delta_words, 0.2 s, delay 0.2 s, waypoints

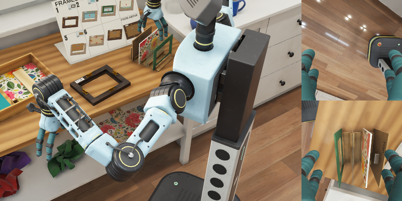R 45 1179 1739, 0 100 0, -83 0 56, 103, tips 19 -59 132, 19 60 132, -19 60 132, -19 -60 132. L -267 1102 995, 0 100 0, 45 0 90, 112, tips 19 66 131, 19 -66 131, -19 -66 131, -19 66 131. Base. Camera 1371, 2 68 73, 100 -3 0

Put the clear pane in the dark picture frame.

R left 1 down 13 tipnear 1 close 33t500517500i500482500m500482500r500518500 L right 0 tipaway 0 B500501501
